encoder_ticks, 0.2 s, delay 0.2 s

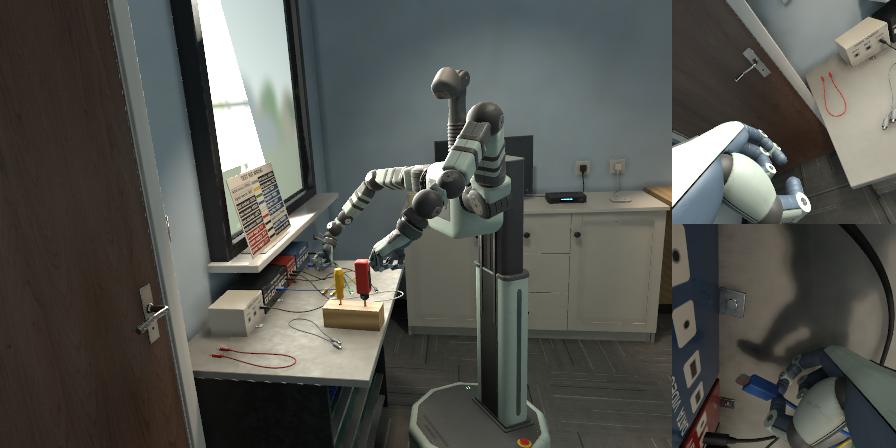R joints 87 74 34 65 -13 -42 98, 470 -507 36, 86 47 -19, -30 16 -94, 0, tips 14 30 91, 18 44 92, 6 38 53, -8 36 47. L joints 162 25 -32 106 -26 -24 -31, 481 383 306, -3 -17 -98, -99 16 0, 10, tips 15 -24 90, 14 -55 91, 5 -37 62, -8 -34 56. Torso joints 735. Base. Camera 898 1466 739, -26 -93 -25, -95 29 -8
3033,2894,2432,2789,1900,1567,3166,0,14,30,91,18,44,92,6,38,53,-8,36,47,3892,2328,1682,3249,1752,1772,1697,10,15,-24,90,14,-55,91,5,-37,62,-8,-34,56,735,0,0,2048

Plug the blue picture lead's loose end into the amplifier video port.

3216,2789,2325,2791,2269,1518,3157,0,16,37,87,18,38,88,6,38,53,-8,36,48,3890,2329,1682,3250,1752,1774,1696,9,15,-24,90,14,-55,91,5,-37,63,-8,-34,56,737,0,0,2048
